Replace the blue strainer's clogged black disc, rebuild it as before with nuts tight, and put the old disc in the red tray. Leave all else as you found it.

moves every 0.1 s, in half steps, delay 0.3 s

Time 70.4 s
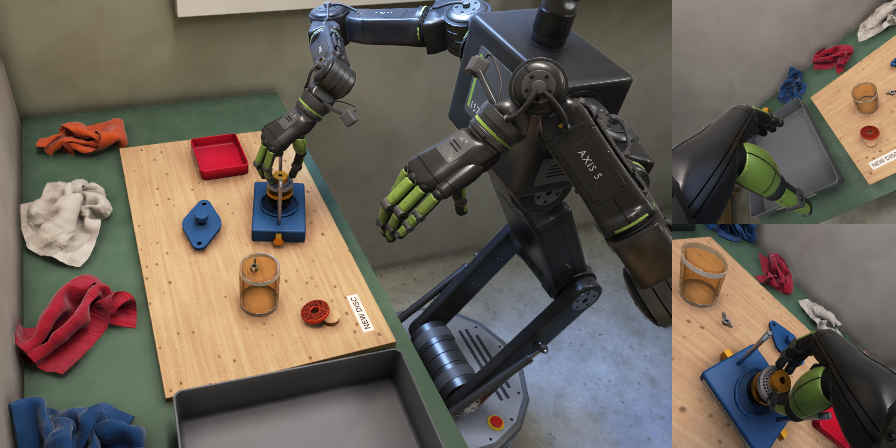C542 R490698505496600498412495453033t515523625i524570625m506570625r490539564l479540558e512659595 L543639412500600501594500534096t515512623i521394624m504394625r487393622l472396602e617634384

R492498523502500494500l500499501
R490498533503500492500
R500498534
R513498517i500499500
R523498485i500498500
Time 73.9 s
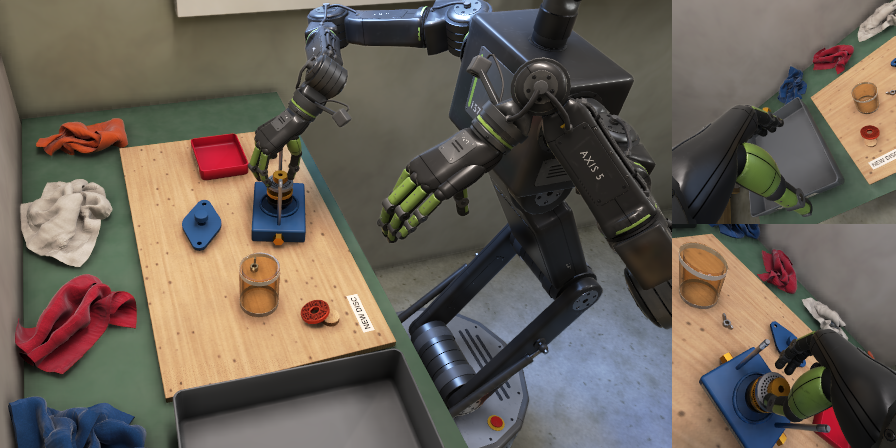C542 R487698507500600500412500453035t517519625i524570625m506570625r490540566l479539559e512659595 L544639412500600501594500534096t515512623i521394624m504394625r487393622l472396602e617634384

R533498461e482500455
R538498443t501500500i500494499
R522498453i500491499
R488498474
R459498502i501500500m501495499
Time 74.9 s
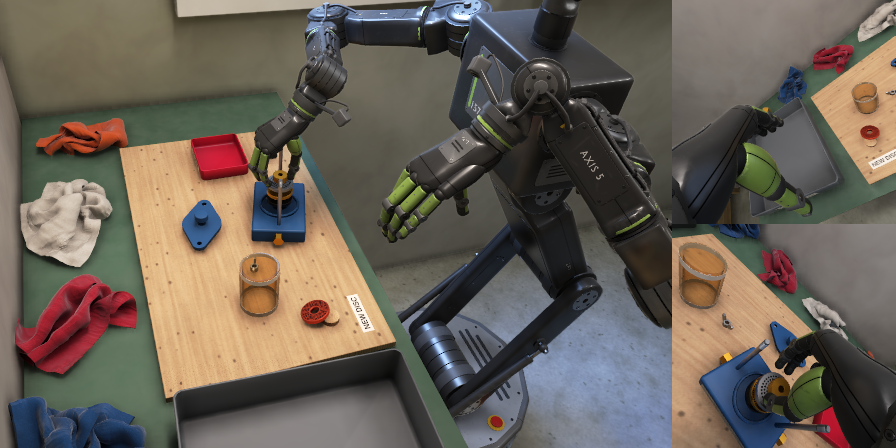C542 R487698507500600500412500453035t518520625i524570625m506570625r490540566l479539559e512658595 L543639412500600501594500534096t515512623i521394624m504394625r487393622l472396602e617634384

R534498459i500498500
R537498445i501494499
R521498454i500491499e483500453
R486500474m500493499
R459498502i500500501m500495499
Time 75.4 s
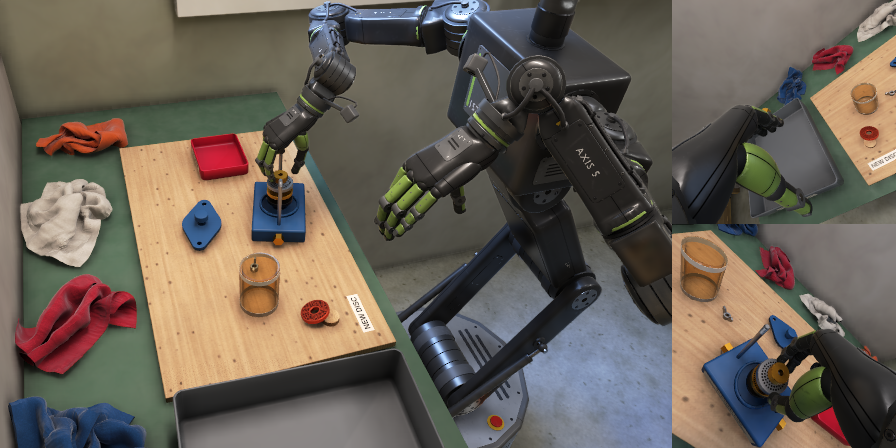C542 R493698505500600499412499453036t515523624i524572626m506577626r490540566l479539559e512660593 L542639413500600500594499534096t515512623i521394624m504394625r487393622l472396602e617634384

R458498534i500501500m500499500
R477498551
R504498559i500501500
R527498536t497505499
R535498491t499502500
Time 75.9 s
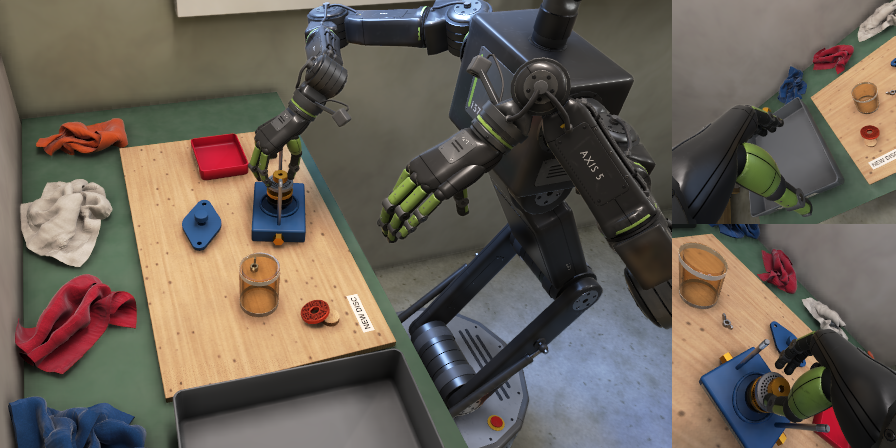C542 R488698505500600500412500452036t519518625i524570625m506570625r490540566l479539559e511659592 L544639412500600501594500534096t515512623i521394624m504394625r487393622l472396602e618634384

R534498459
R537498445i501493499
R522498453t501499500i500491499e483500453
R486500474
R459498502i499500500m500495499
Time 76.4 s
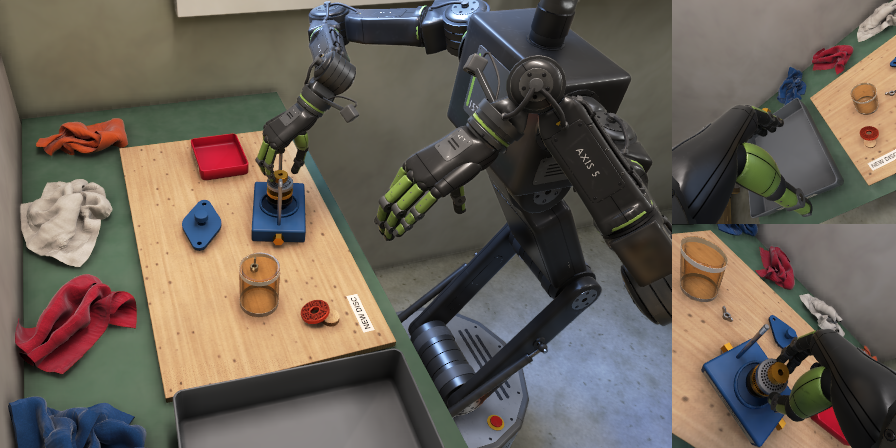C542 R493697505500600499412499453036t514524625i524572626m506577627r490540566l479539559e512660593 L542639413500600500594499534096t515512623i521394624m504394625r487393622l472396602e617634384

R458498534i500501500m500499500
R475498544i500502500
R498498535t495504499m500501500
R517498512t495507499
R522498491t498503500
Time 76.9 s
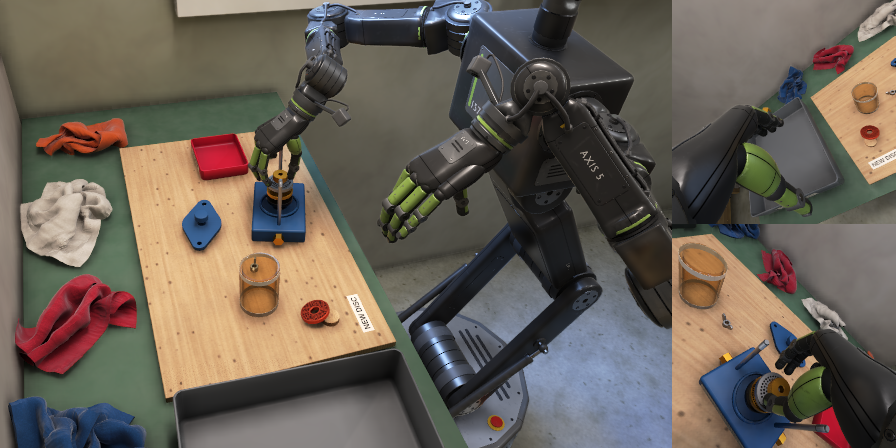C542 R487697506500600500412500452037t519518625i524570625m506570625r490540566l479539559e512658595 L543639413500600501594500534096t515512623i521394624m504394625r487393622l472396602e618633384

R518498485t500501500
Rt501499500
hold
R501498503
hold
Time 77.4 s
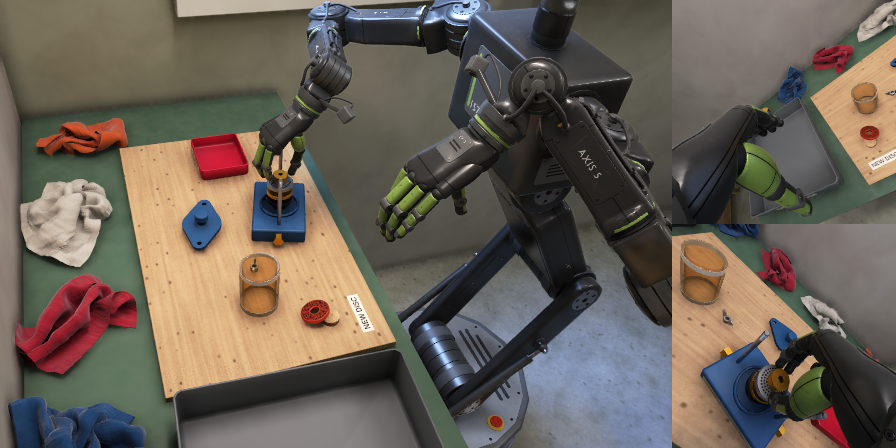C542 R490697505500600500412500453032t515524624i524571625m506570625r490540566l479539559e512659594 L543639412500600501594500534096t515512623i521394624m504394625r487393622l472396602e618634384

R497498508
R493498519
R493496530499500502500
R503496533
R513498517
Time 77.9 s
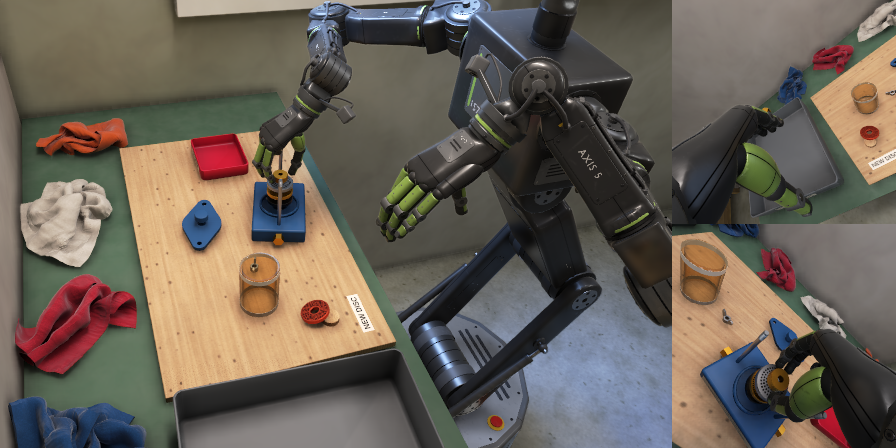C542 R490697506500600499412500452032t515523624i524571625m506570625r490540566l479539559e512659595 L543639413500600500594500534096t515512623i521394624m504394625r487393622l472396602e618634384

R523498485i500497500
R530498458e480502455
R537498445i500492499
R522500453i500490498
R484500473i500497499m501492498
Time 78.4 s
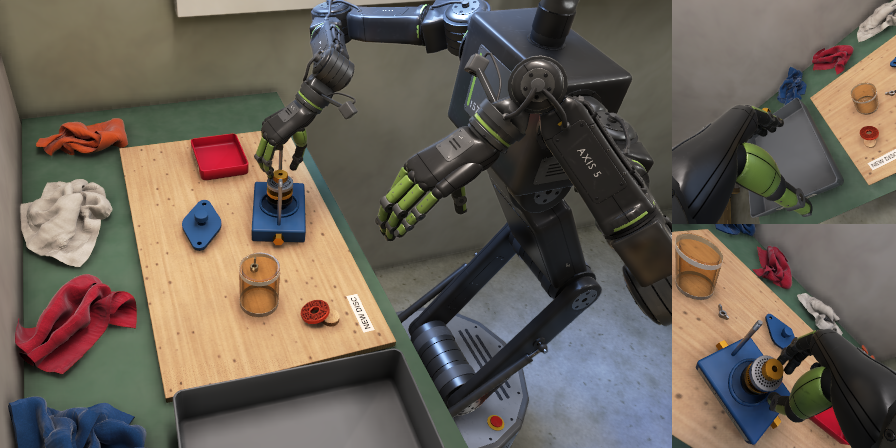C542 R492697507499600499412498453037t515523624i524577626m506573626r490540566l479539559e513659596 L543639413500600500594500534096t515512623i521394624m504394625r487393622l472396602e618634384

R456498503i500501500
R458498534m500499500
R475498544
R498498535
R514500514t495506499m500501500
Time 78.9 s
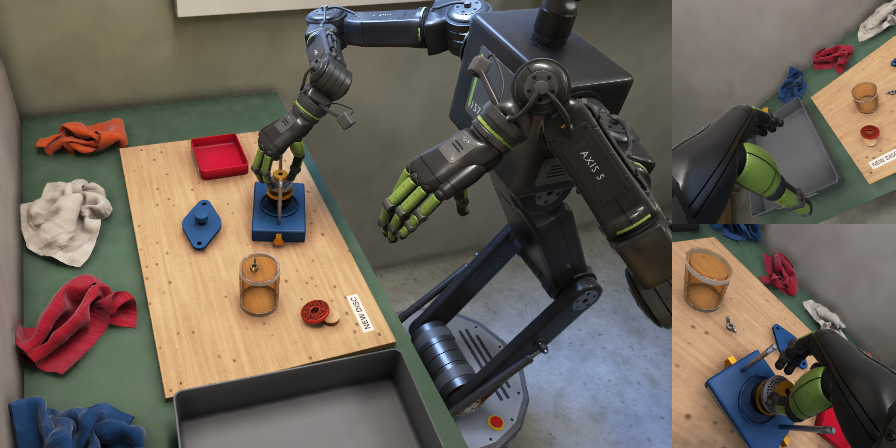C542 R488697503500600499412499452034t519520625i524569625m507569625r490540566l479539559e511659592 L544639412500600501594500534096t515512623i521394624m504394625r487393622l472396602e618634384

R522500493t498503500
R518498485t500501500
R512496490
hold
hold
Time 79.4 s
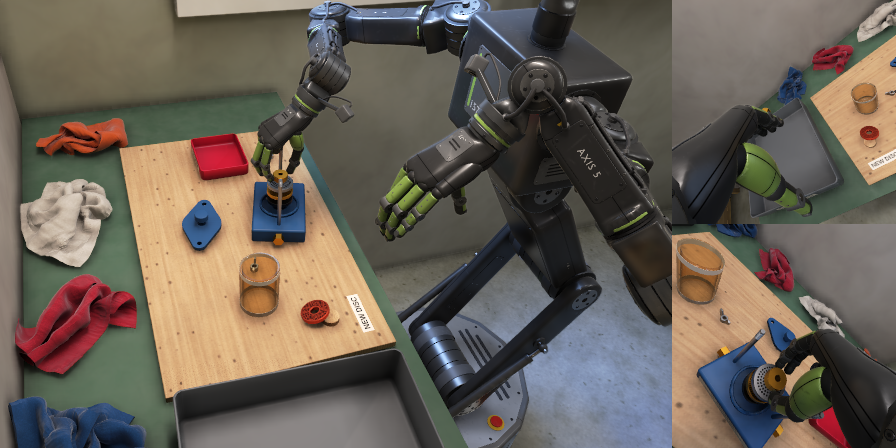C542 R490697506499600499412499452032t514524624i524570625m507571625r490540566l479539559e512659594 L543639413500600500594500534096t515512623i521394624m504394625r487393622l472396602e617634384

hold
R501500504499500504500t500505500i500496500m500495500
R501502504498500506500
Ri500496500m500495500
R501500504497496501500t500504500i500496500m500501500
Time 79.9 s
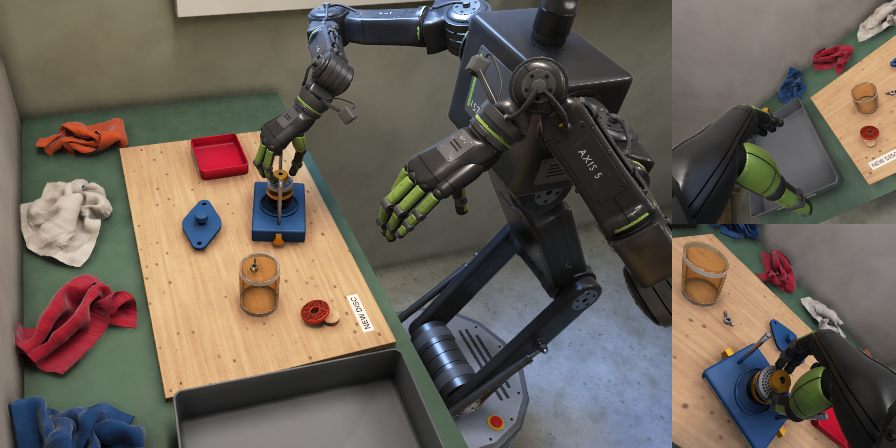C542 R491697505499600499412498452032t515524624i524570625m507571625r490540566l479539559e512659594 L543639413500600500594500534096t515512623i521394624m504394625r487393622l472396602e618634384

R501500504498478499500t501509498i499496499m500495498r500500499l500500499
R502500505500456500500t502519494i499492498m499490496r500500497l501500498
R502500505500434500500t502527489i498487495m499485494l501501497e514476543
R503500503500416500500t502525490r500500497e509452539
R501500504498414499500t501525490i498485495m500485494r500500497l501500497e504450525
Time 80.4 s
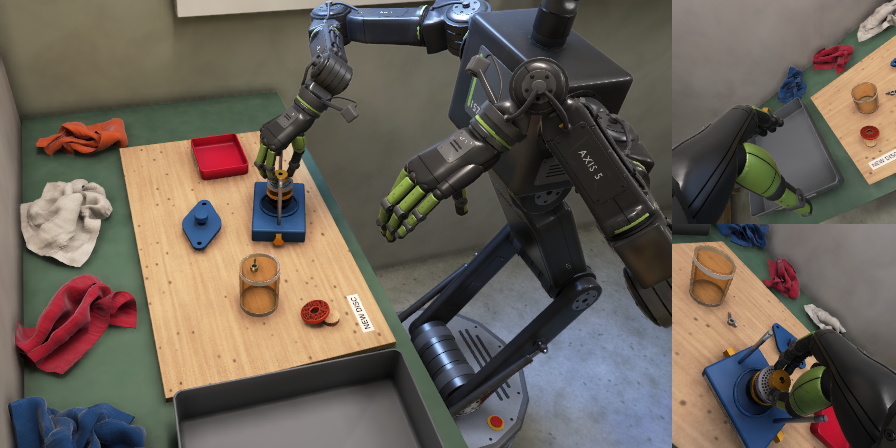C542 R490698506497600498422496438023t516529624i523566625m506568625r490540565l479539559e514659599 L543639413500600501594500534096t515512623i521394624m504394625r487393622l472396602e618634384

R501498504498420499500t501525491i498486496r500500497l500500498
R501498503498424499500r500500497l500500498
R501498503498422499500r500500497l500500498
R501498503498418499500
R499498502500414500500t502524491m499486495r500501498l500501498e476510444
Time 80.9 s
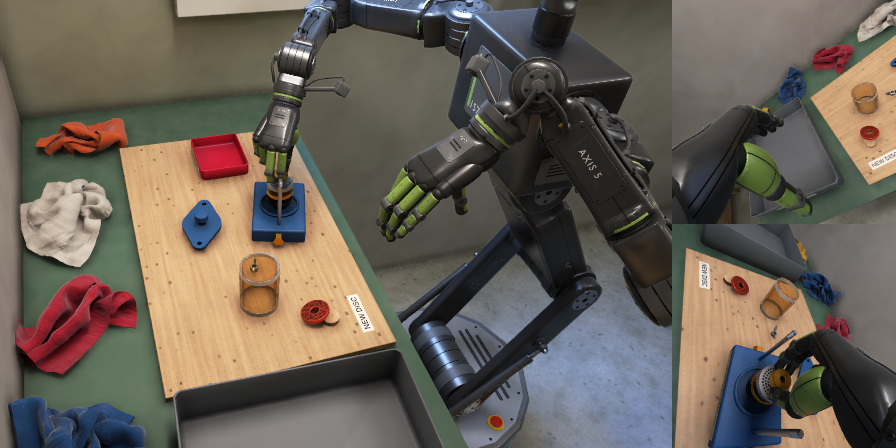C542 R490698506499600496478496403021t516530624i524566625m506567625r490540561l479539555e515650604 L543639413500600500594500534096t515512623i521394624m504394625r487393622l472396602e618634384

R499498502500406500500t502525491m499485495
R499498502498398499500t501523492i498488496m500486495r500501498
R499498502498394499500t502525491i498486496m500486495r499501499l500501499e473500394
R499498502497398501500t501523492i499488496m500487495r499501499
R502498501499410502500t502526490i499487496m500486494l500501499
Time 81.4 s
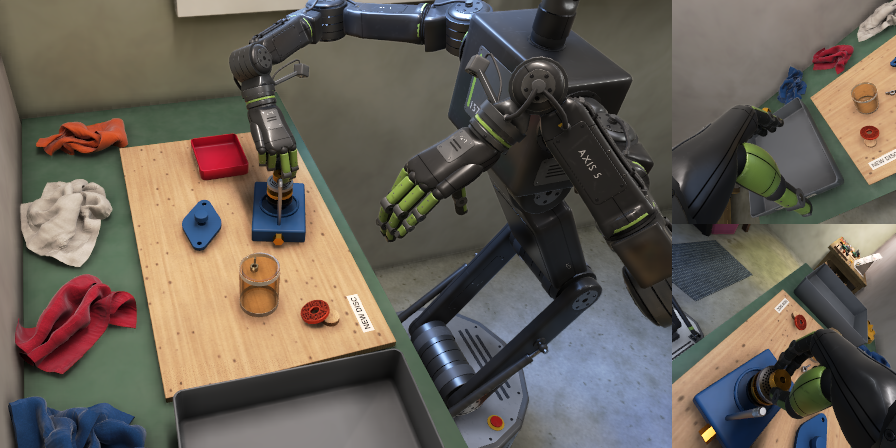C542 R490698506503600497556496417021t515530624i523565625m505567625r490541558l479540552e510653592 L543639413500600500594500534096t515512623i521394624m504394625r487393622l472396602e617634384

R502496501500434500500r500501499
R501496503502466501500r500502499e497488461
hold
hold
hold
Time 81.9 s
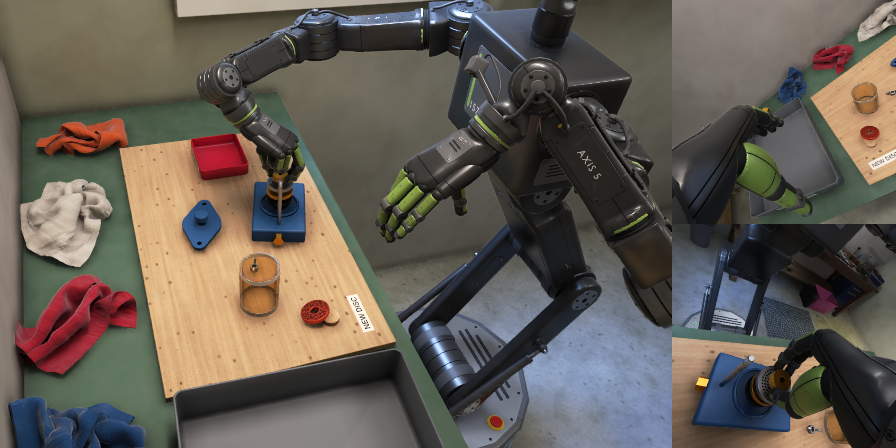C542 R489698506506600499598494481021t515530624i524565625m506566625r490542556l478542551e505652568 L543639412500600501594500534096t515512623i521394624m504394625r487393622l472396602e618634384

Rt501516495i498492498m500491497
R503498503500504500500t500503500i500499500m500498500
R503498503500522500500t500498500i500502500m500502500
R503498503500544500500t500497500i500504500m500504500
R502500505500572500500t501497500i500504500
R502500505500594500500t501498500i500502500m500502500e517506600
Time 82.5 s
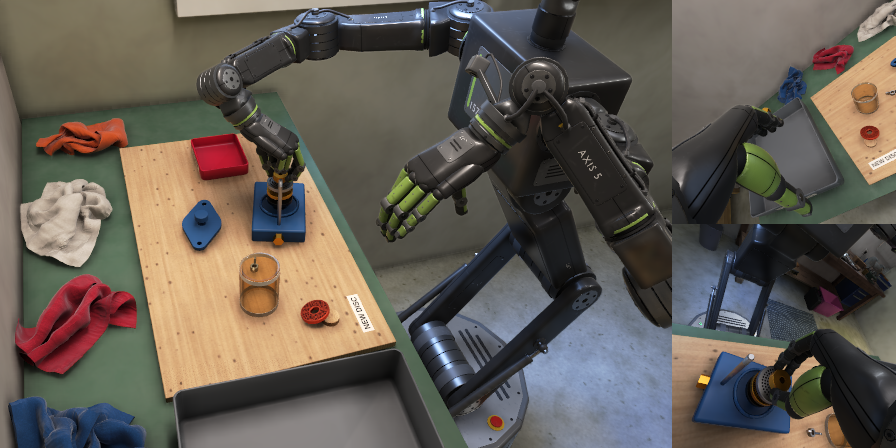C542 R490698506505600500598495479023t515528624i524565625m506567626r490543556l478542551e505652568 L543639412500600501594500534096t515512623i521394624m504394625r487393622l472396602e618634384

R504498506499602502500
R505498504499604502500t500499500i500501500r500498503l500498504
R504498501498598499500t500499500r500496505l500499503
R504498501498590499500t500499500r500499505l501498506e525484565
R504498499500584500500r500500504
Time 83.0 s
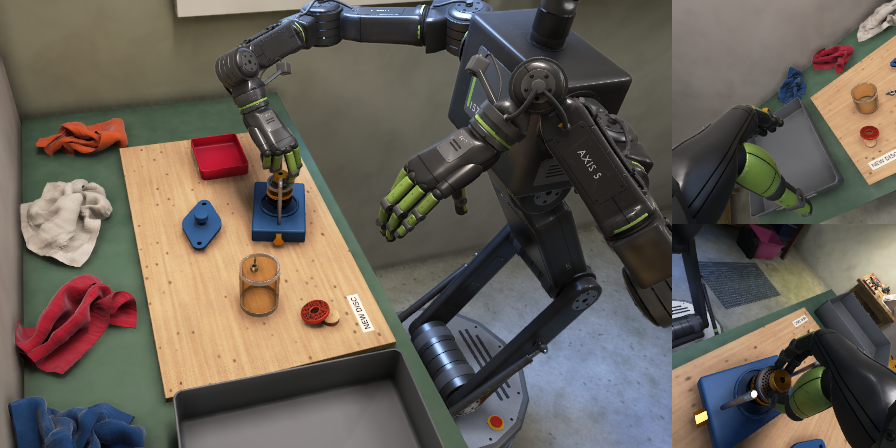C542 R490698506502600497555497416030t515525624i524569625m506570625r490543556l478542551e510653593 L543639413500600501594500534096t515512623i521394624m504394625r487393622l472396602e618634384

R503498499500578500500i499500500r500501503l501499504
R504500499500576500500r500500502
R504498501500576500500r500500502
R502498501500576500500l500500501
R500498500500580500500r500500502
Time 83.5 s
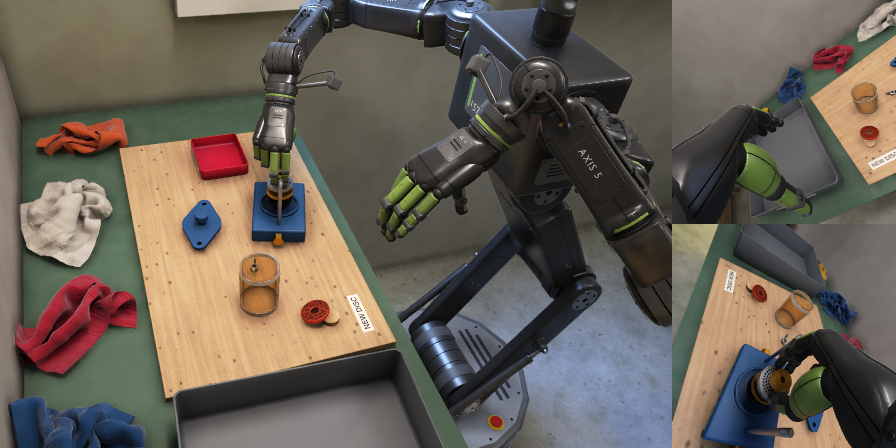C542 R490698506500600496484496401032t515524624i524570625m506571625r490541563l479539557e515649604 L543639413500600500594500534096t515512623i521394624m504394625r487393622l472396602e617634384

R501498498502592501500r500499501
R501498498501600503500
R499496497501604503500
R498496499500606500500
R500498500502606501500r500500501e476504391
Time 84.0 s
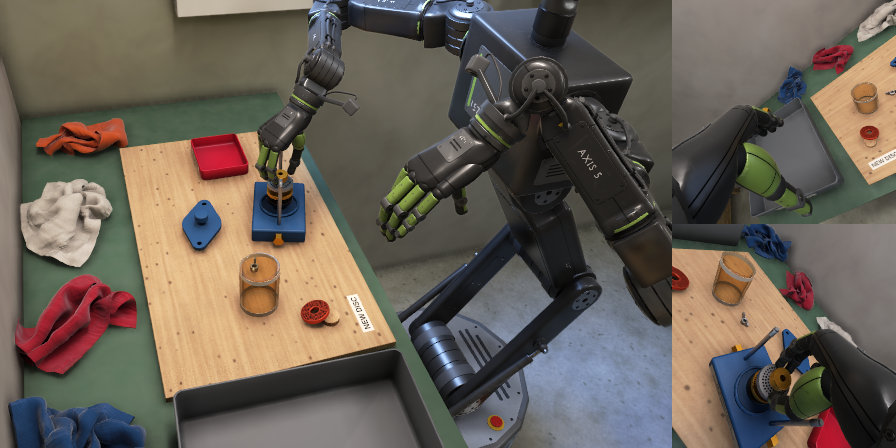C542 R491698506497600498415497447032t515524624i523570625m506571625r490540565l479539559e511652595 L543639413500600500594500534096t515512623i521394624m504394625r487393622l472396602e617634384

R502500501503602499500e479468394
R500498500504590499500e484446409
R499496502504574501500e491436426
R501496504502542501500
hold
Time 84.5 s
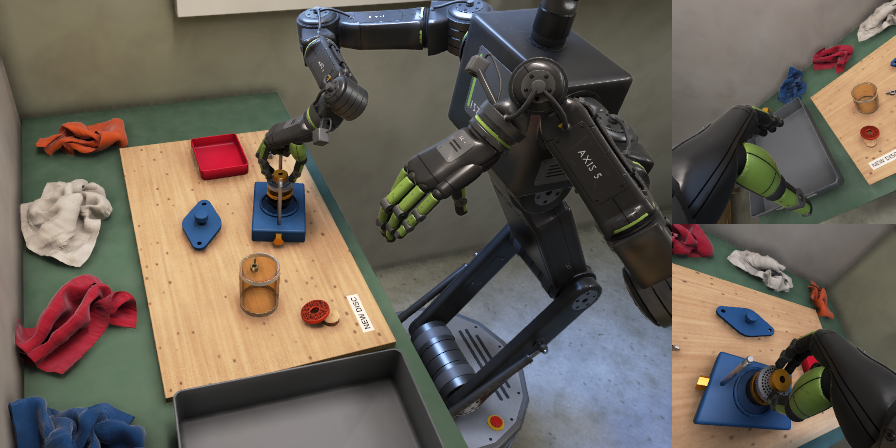C542 R490698505497600500405497531032t515524624i523570625m506571625r490540566l479539559e506652573 L543639413500600500594500534096t515512623i521394624m504394625r487393622l472396602e617634384

hold
hold
R500498500t500505500i500496500m500495500e499486496
R501498498e499484496
Ri500496500m500495500e499482496
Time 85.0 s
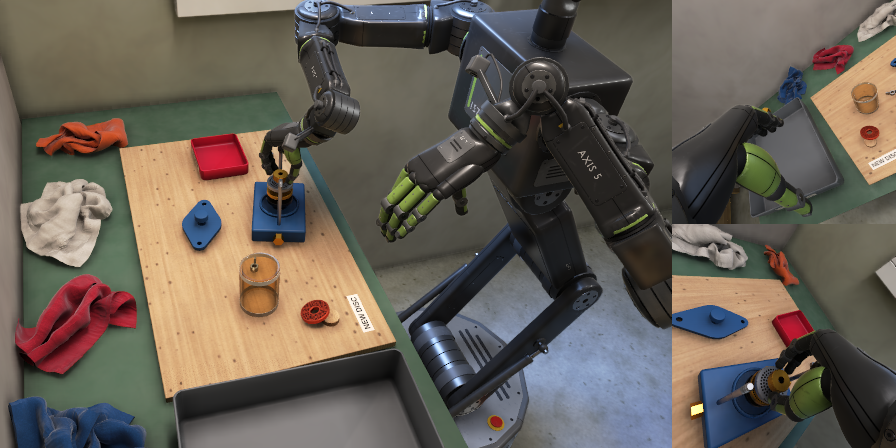C542 R490697505497600503422496562032t515524624i523570625m506571625r490540566l479539559e504644563 L543639413500600501594500534096t515512623i521394624m504394625r487393622l472396602e617634384

R502500501499496502500t500499500i500495500m500499500e498480499
R501498503497480501500t500501500i501500500e500474511
R503498503498458499500t501511498i500496499m500494498r500500499
R503498503500434500500t502521494i499491497m500489496r500500497l501500497
R502498505500414500500i498490497e506480577
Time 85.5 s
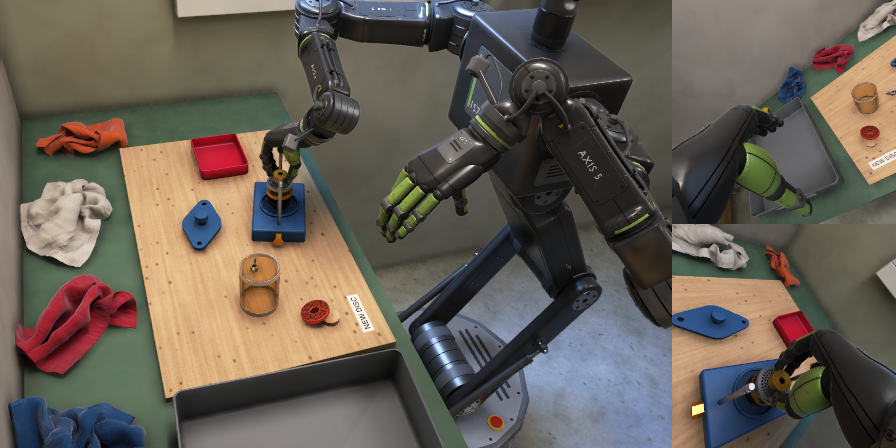C542 R490697505496600503421495561025t515527625i524566626m506567626r490540566l479539559e504640563 L543639412500600501594500534096t515512623i521394624m504394625r487393622l472396602e617634384

R502498505500406500500t500519494i498490497m500488496r500500497
R502498505498404499500t500522493i498489497m500487495r500500497l501500498
R502498505498402499500t500524491i498488496m500486494l501500498e526494599
R502500505498404499500t500527490i498487496m500485494r500500497l500500498
R502500505498410499500r500500497l500500498
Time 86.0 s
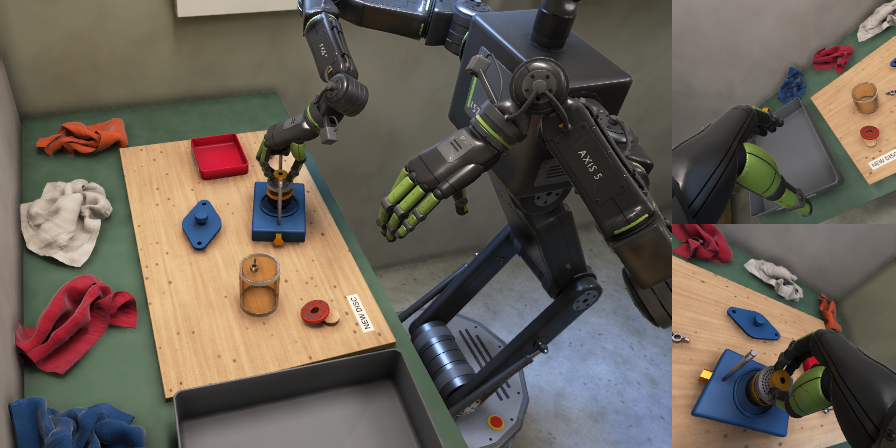C542 R490697505496600500400496501021t517529624i524565625m506566626r490540563l479539556e506635579 L543639413500600501594500534096t515512623i521394624m504394625r487393622l472396602e617634384

R502500507498416499500l500500498e525488554
R501500504500426500500r500501498l500501498
R501500504501436498500
R501500504499440497500
R499500504498442499500m499484493r500501499l500501499
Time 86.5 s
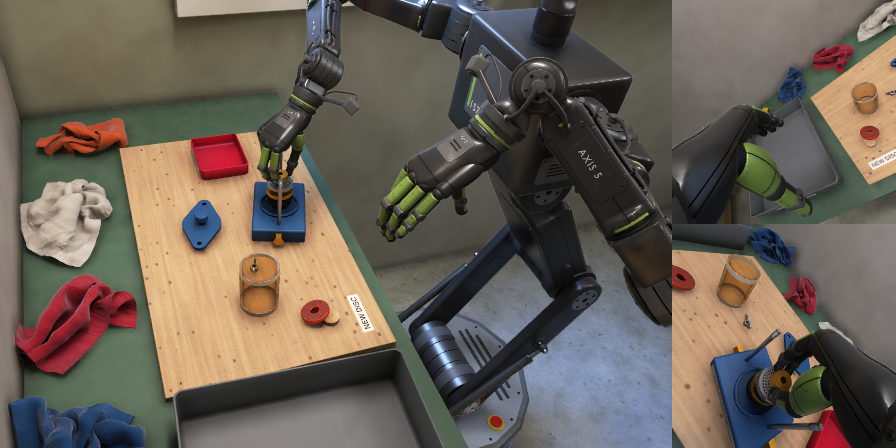C542 R491697505497600497436496423021t516530624i524564625m507567626r490540559l479539553e512633600 L543639413500600500594500534096t515512623i521394624m504394625r487393622l472396602e618634384

R499500504500442500500e494534494
R499498502500438500500e490560492
R499498502498438499500r499501499l500501499e489562483
R499498502498434499500 Le497498501
R499498502497438501500t500525491i498490497m500486495r499501499
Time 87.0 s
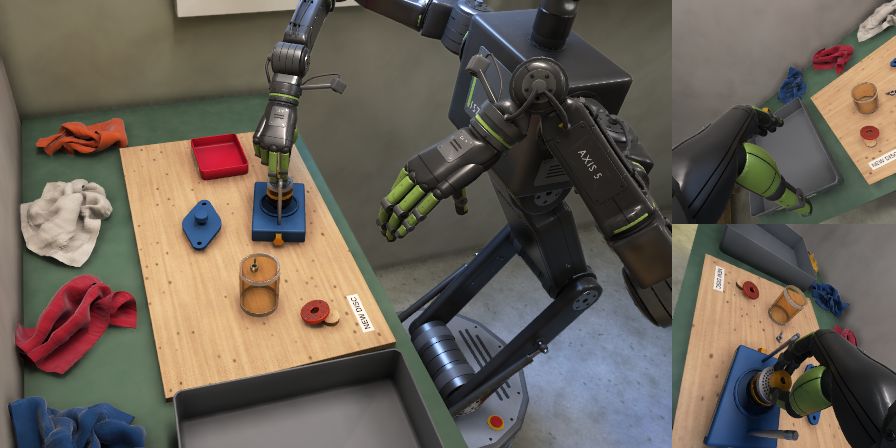C542 R490697506500600496493496400021t516529624i524564625m506566625r490541557l478541551e513638601 L543639413500600500594500534096t515512623i521394624m504394625r487393622l472396602e617634384

R500498500498462499500t500527489i498488496m499485494r500501499
R502498501500488500500t499525491i498489497m499486495
Rt500527489i498488496m499485494
hold
R502496501t499522492i498490497m501488495r500501499
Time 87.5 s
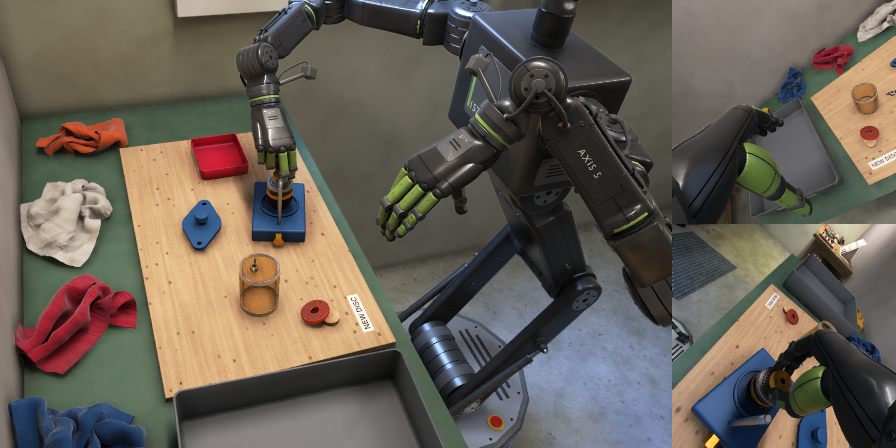C542 R490697506503600495539495408021t516529624i524564625m506566625r490542556l478542551e510644595 L543639413500600500594500534096t515512623i521394624m504394625r487393622l472396602e617634384

R500488500t498516495i499493498m501490496
R500476500i499494498
R502456501m500490496
R502434501499502502500t498515495i499494498m500491496
R504428499502504501500t502507498i499497500m500496499
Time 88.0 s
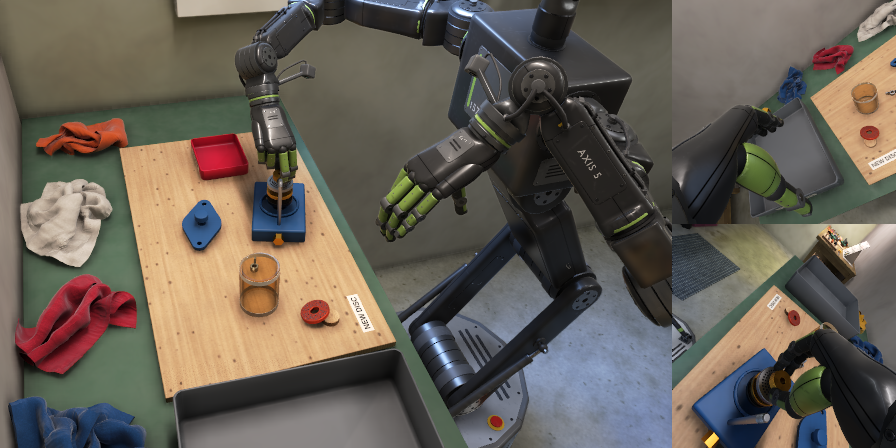C542 R490697506503600496539496408022t516529624i524564625m506566626r490543555l478542550e510643595 L543639413500600500594500534096t515512623i521394624m504394625r487393622l472396602e617634384

R505432493500510500500t502500501i500499500r500500501
R509452482500520500500t501491505i501501502m500501503r500497511l501497509
R512476473500530500500t499493504i501500502m500500503
R516490468502534501500t499497503m500498502
R514496473500528500500t500503500i500495500m500496500
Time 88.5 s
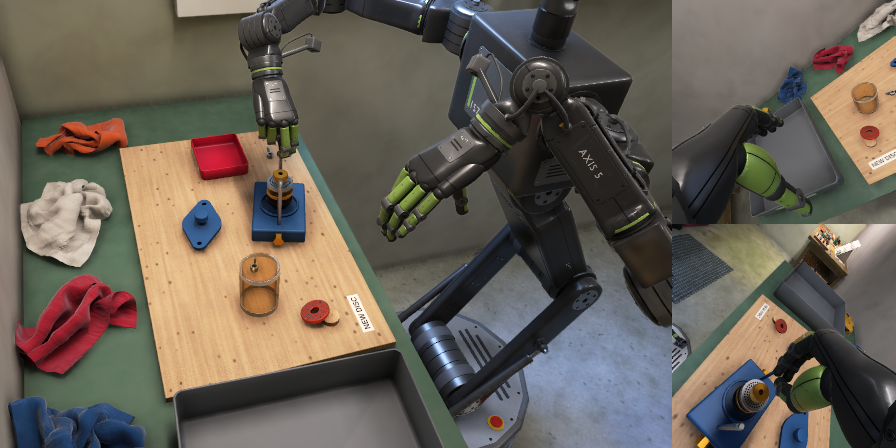C542 R491680504501600495533495406000t516543621i523557624m506557623r490543556l478542551e510638595 L543639413500600500594500534096t515512623i521394624m504394625r487393622l472396602e618634384

Rt500505500i500494500m500495500
Rt500505500i500494500m500495500
R501498503500500500500t500504500i500496500m500496500
Rt500504499i499496499m500497499r500500499
R501498503t501510497i498494498m499495498r500500497l500501498
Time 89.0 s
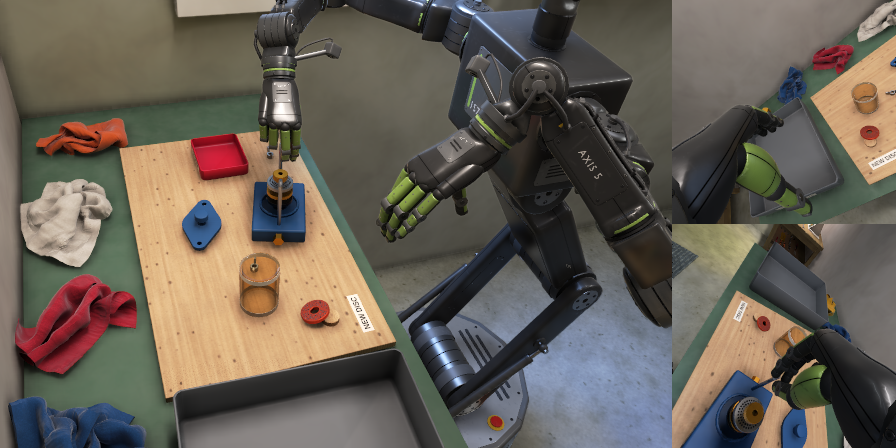C542 R493679498501600496513496401000t515541624i524553626m506553626r490540566l479539559e510634595 L543639413500600501594500534096t515512623i521394624m504394625r487393622l472396602e617634384

Rt501511496i498494497m499494497l501500497
R501498503500502500500t501507497i499496498m500497498l501500498
R501500503500510500500t501497500i501505501m501505500r500500501l501500500
R500500506500520500500t500484501i501516502m501517501r500500502l500500502
R501502509500526500500t500478501i502519501m500520500
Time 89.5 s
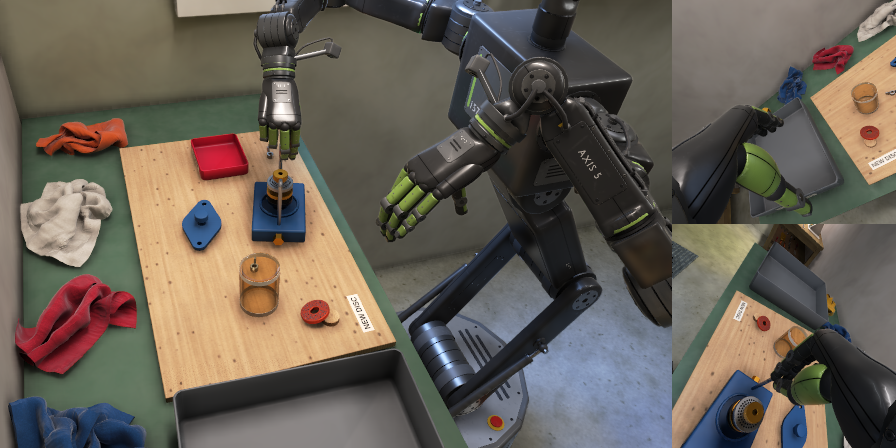C542 R493679498501600496512496401000t515543624i523551625m506551625r490540563l479539557e510634595 L543639413500600500594500534096t515512623i521394624m504394625r487393622l472396602e617634384

R501502509500532500500t500481500i500518499m500517500r500500502l500500502
R499504508500534500500l500500501
R498502510500534500500i499505499
R498504510502534501500
R499504508502534501500t500499500e504482501
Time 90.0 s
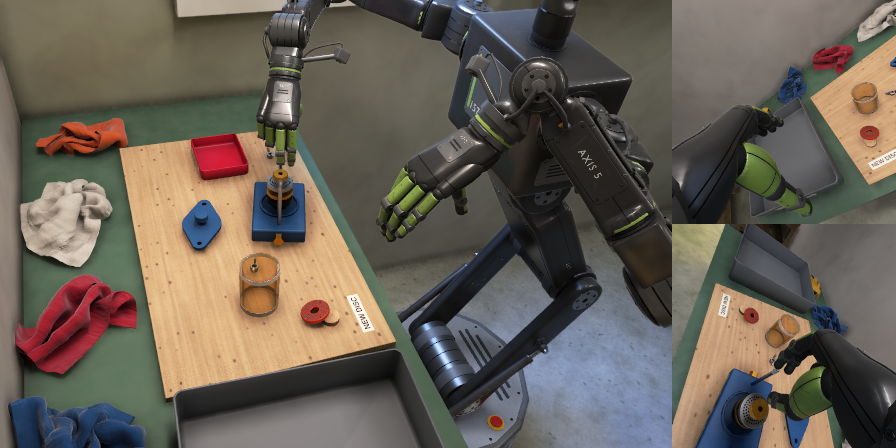C542 R493680499500600496487496401036t515521624i524572626m507573625r490540566l479539559e512631598 L543639413500600500594500534096t515512623i521394624m504394625r487393622l472396602e617634384

R500504506500534500500
R499504508500534500500
R499506508502536501500
R499506508502536501500
R499506508500534500500
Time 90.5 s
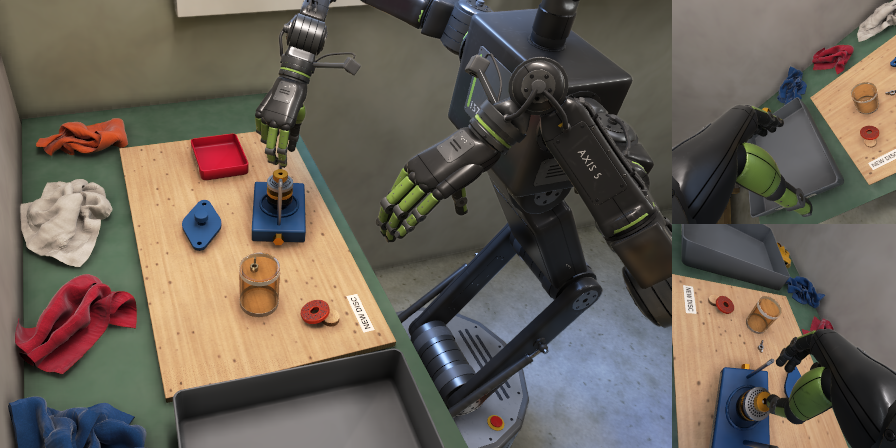C542 R492681501499600496459496409039t515520624i524574625m507574625r490540566l479539560e513628600 L543639413500600500594500534096t515512623i521394624m504394625r487393622l472396602e617634384

R498508510500534500500
R498512510500534500500
R498514510500534500500e494498487
R498518510500534500500
R498518510500532500500
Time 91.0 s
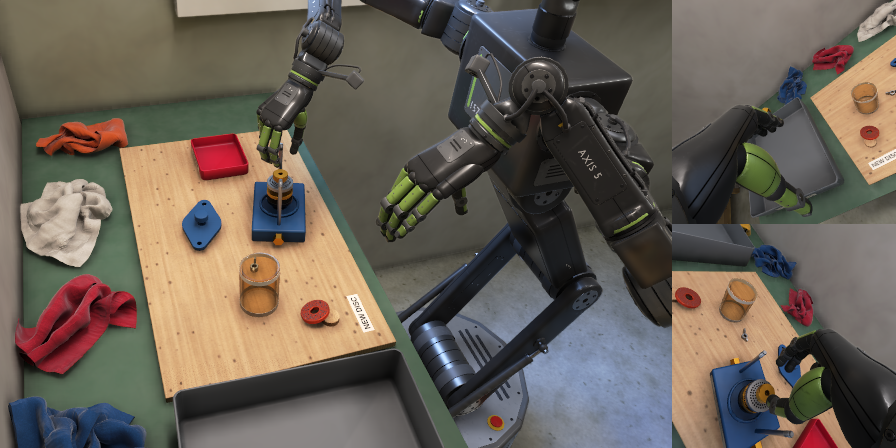C542 R491684503498600498429497430039t515520624i524574625m507574625r490540566l479539560e512628598 L543639413500600500594500534096t515512623i521394624m504394625r487393622l472396602e617634384

R499516508502528501500
R500512506502522501500
R501506504
hold
hold
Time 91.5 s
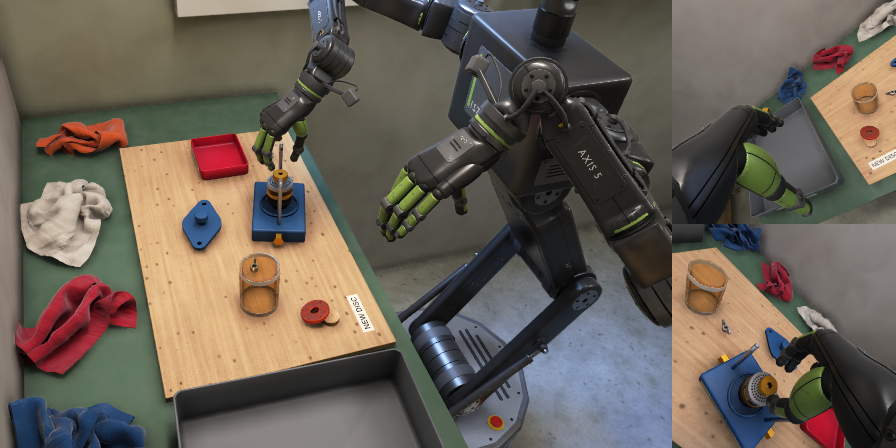C542 R490689505498600499412497452039t515520624i524574625m507574625r490540566l479539560e510629594 L543639413500600500594500534096t515512623i521394624m504394625r487393622l472396602e617634384

R503508503497500501500t500502500i500498500m500498500
R504518501t500504500
R504524501499500502500t501513498i499494499m499494498r500500498l500500498
R502526501499500502500t500505499i500498499m500497499r500500499l500500499
R502526501t501513497i499493499m500493498r500500498l500500498
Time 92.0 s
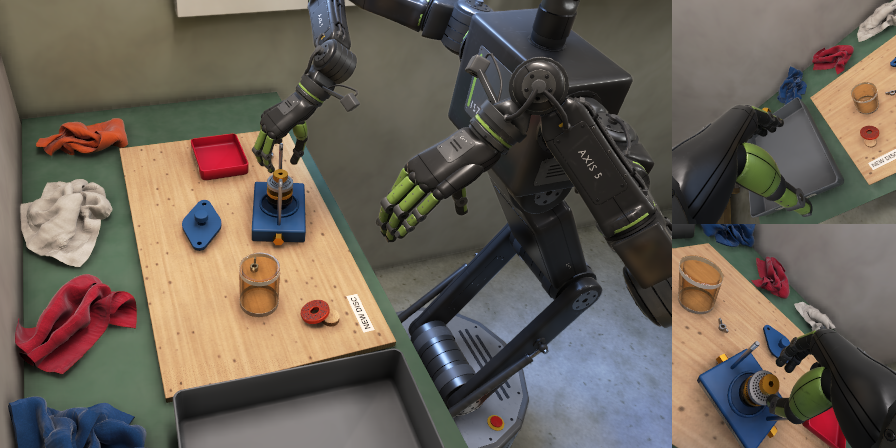C542 R490691505497600498412497453036t515522624i524572625m507572625r490540566l479539560e510631594 L543639413500600500594500534096t515512623i521394624m504394625r487393622l472396602e617634384

R502518501t499494501i500501501m500502501r500500501l500500501
R501510503
Rt499493502m500503502
Rt500497501m500501501
hold
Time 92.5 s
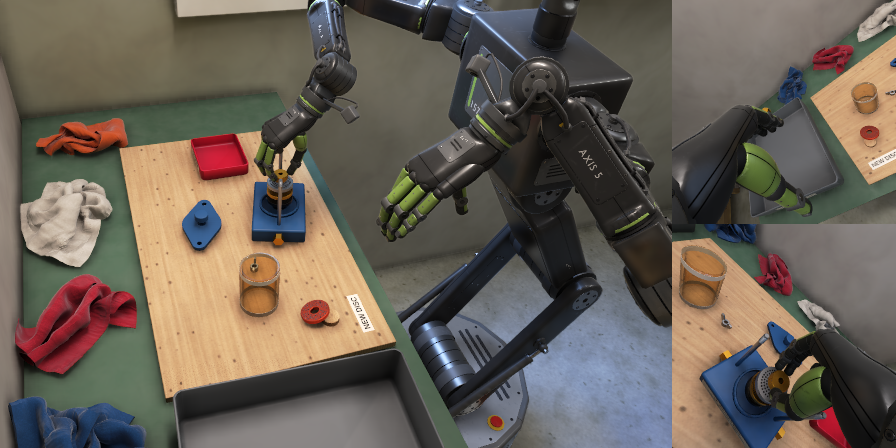C542 R491697505497600498412496453029t515525624i523569625m506570625r490540565l478539559e509634593 L543639413500600500594500534096t515512623i521394624m504394625r487393622l472396602e617634384

Rt500501500
Rm500499500
hold
R501496503
Re500492500
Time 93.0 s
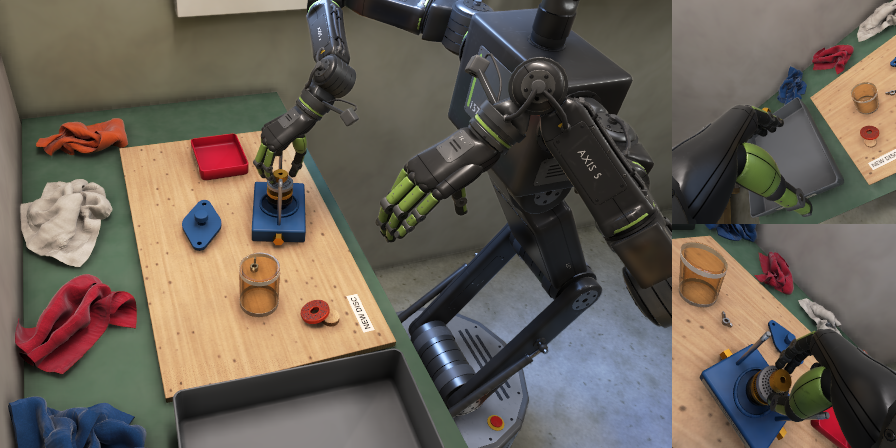C542 R491697505497600498412496453033t515523625i523570625m506571626r490540566l478539559e509634593 L543639413500600501594500534096t515512623i521394624m504394625r487393622l472396602e617634384

hold
hold
R504500501
R499500508501500498500
R490500522501500496500
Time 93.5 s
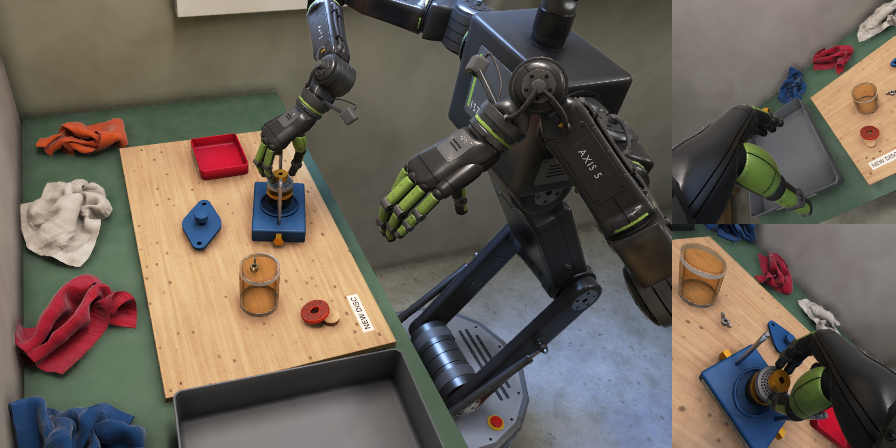C542 R490697505497600498412496453032t515523625i523570625m506570626r490540566l478539559e510633593 L543639413500600500594500534096t515512623i521394624m504394625r487393622l472396602e618634384

R489500530502500494500
R501498532
R513498516
R525498484
R533498457i500496499
R537500445i501492499e478494437
